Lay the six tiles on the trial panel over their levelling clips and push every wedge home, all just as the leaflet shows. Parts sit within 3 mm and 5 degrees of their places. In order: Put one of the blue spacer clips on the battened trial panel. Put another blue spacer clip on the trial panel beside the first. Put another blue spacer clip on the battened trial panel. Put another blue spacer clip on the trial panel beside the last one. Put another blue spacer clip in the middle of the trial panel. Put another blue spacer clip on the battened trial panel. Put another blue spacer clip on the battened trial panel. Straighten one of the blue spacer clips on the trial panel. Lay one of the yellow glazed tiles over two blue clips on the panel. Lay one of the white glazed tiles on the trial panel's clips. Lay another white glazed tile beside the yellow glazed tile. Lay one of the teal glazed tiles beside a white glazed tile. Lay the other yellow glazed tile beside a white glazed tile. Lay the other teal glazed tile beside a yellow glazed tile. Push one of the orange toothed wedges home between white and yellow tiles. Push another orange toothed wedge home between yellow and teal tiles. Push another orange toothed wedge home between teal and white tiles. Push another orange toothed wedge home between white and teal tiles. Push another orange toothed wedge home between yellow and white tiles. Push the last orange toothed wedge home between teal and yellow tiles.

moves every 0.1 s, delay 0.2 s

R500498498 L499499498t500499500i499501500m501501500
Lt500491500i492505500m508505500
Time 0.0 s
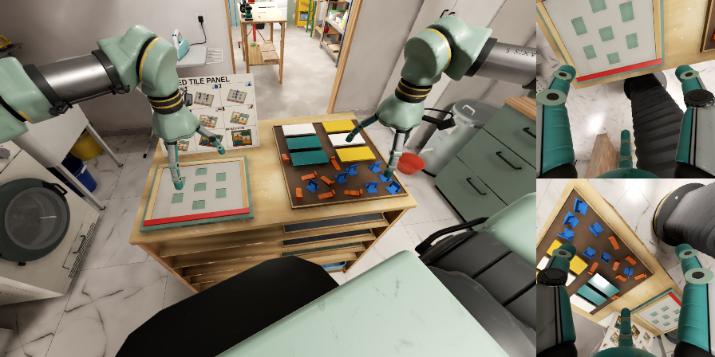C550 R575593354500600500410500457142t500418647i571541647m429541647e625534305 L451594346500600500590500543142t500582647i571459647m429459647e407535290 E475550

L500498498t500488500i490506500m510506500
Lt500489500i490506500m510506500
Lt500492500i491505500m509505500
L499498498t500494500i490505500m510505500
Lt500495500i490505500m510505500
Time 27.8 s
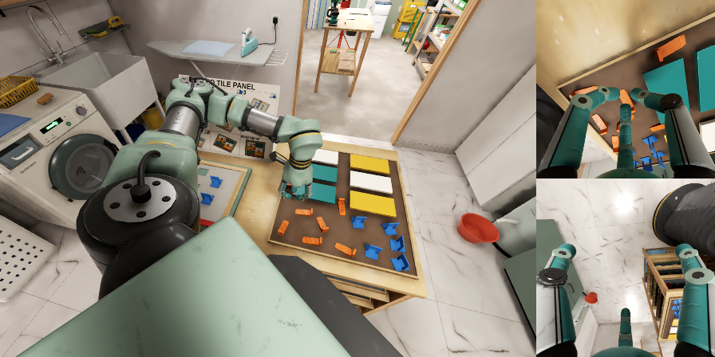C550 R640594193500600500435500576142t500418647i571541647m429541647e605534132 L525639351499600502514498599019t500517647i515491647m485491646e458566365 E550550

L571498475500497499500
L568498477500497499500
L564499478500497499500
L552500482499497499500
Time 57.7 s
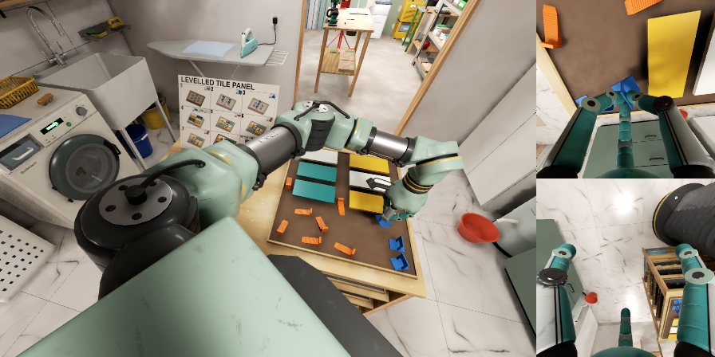C550 R639594194500600500435500576142t500418647i571541647m429541647e604534132 L588637332501600501485499599001t500509647i506496646m493495646e522570347 E550550

L426494518500484499500
L425498518500484499500
L426498518500485500500
L426499517500485500500
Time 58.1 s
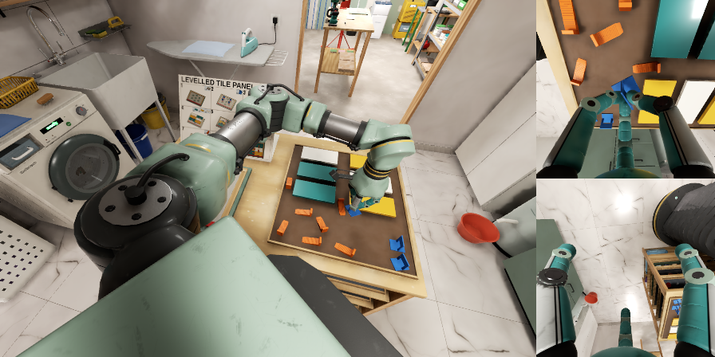C550 R639594193500600500435500576142t500418647i571541647m429541647e605534132 L567632337502600502469499595001t500509647i506496646m493495646e499567360 E550550

L426499518500485500500i492508494m508508494
L426499518500484499500
L426499518500484499500
L426500517500484499500
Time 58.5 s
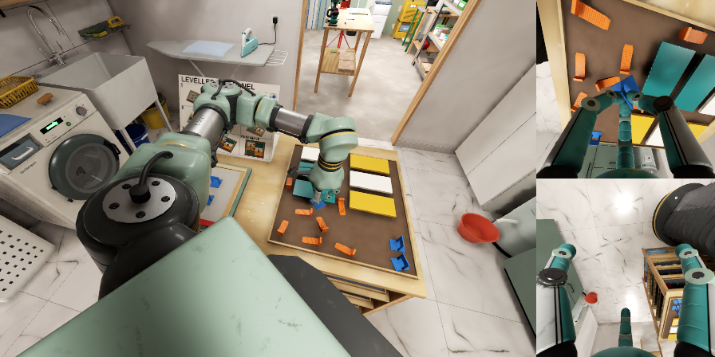C550 R640594193500600500435500576142t500418647i571541647m429541647e605534132 L537632344503600503449499586001t500509647i506496646m493495646e472567365 E550550

L427499517500485499500
L427499517500485499500
L427499518500485499500
L426499518500485499500
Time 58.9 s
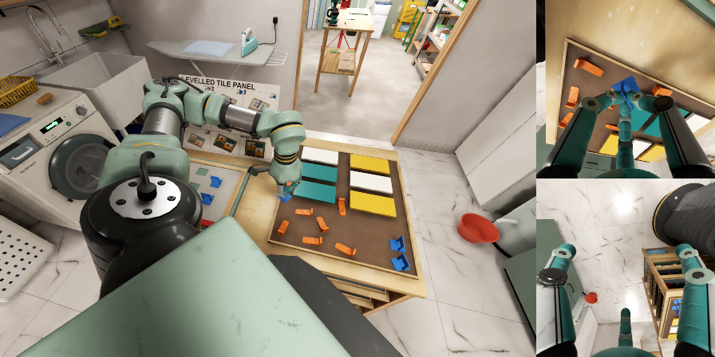C550 R640593193500600500435500576142t500418647i571541647m429541647e605534132 L514632350504600503435500576001t500509647i506496646m494495646e442564362 E550550

L427499517500485499500
L427499517500484499500
L427499517500484499500e449470457
L427499518500484498500i493508494m507508495e454474454
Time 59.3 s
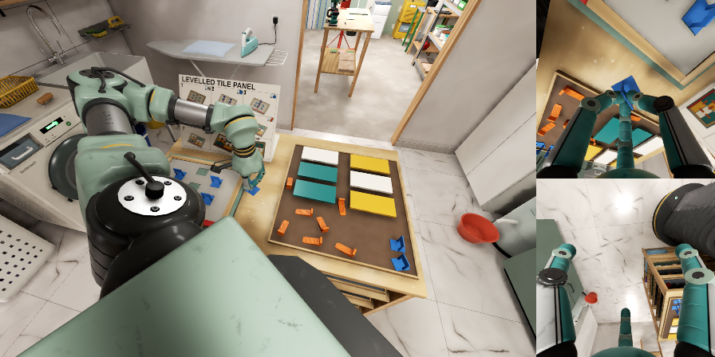C550 R640593193500600500435500576142t500418647i571541647m429541647e606534132 L484632357505600504420502560001t500509647i506496646m494495646e416555350 E550550

L427499517500485498500
L427500517500485498500
L430503516500486499500
L436509515500487499500
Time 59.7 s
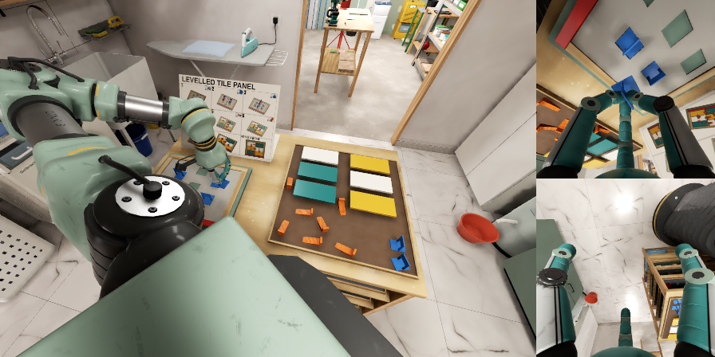C550 R640593194500600500435500576142t500418647i571541647m429541647e606534132 L457632364507600505410504543001t500510647i506496646m493496646e399544333 E550550

L448518512500489499500
L461525509500491499500
L477523506
L488517502e500508502
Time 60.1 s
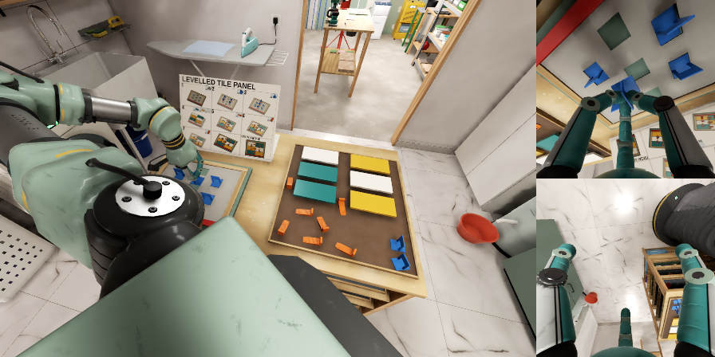C550 R640593194500600500435500576142t500418647i571541647m429541647e606534132 L436637369508600506404506528001t500510647i506496646m493496646e392539322 E550550

L496508500501499500500i494508495
hold
hold
hold
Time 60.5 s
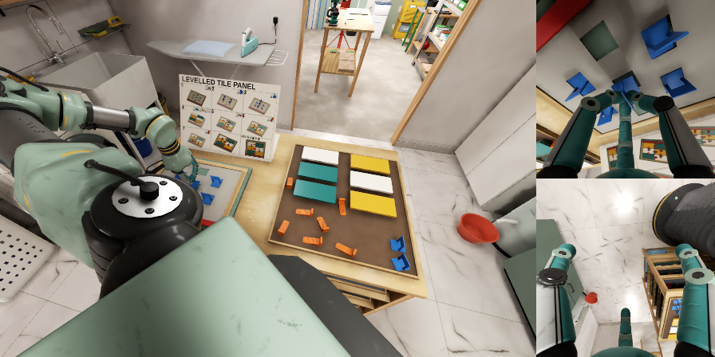C550 R640593193500600500435500576142t500418647i571541647m429541647e606533132 L431643370508599507403506524001t500510647i506496646m493496646e392542322 E550550

hold
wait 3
Lm506508496
L499499499
hold
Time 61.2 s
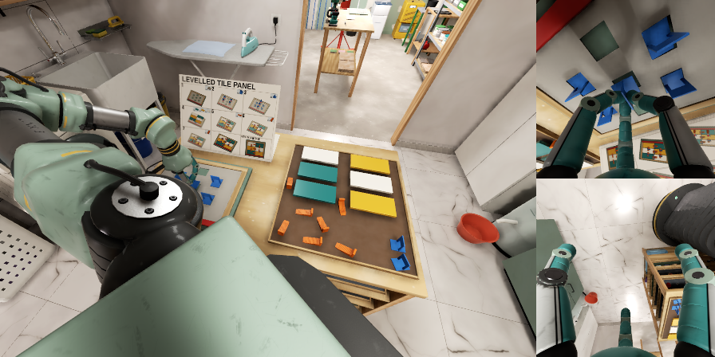C550 R640593194500600500435500576142t500418647i571541647m429541647e606534132 L431643370508599507403506524001t500510647i506496646m494496646e391542322 E550550

hold
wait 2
L501499499
hold
hold
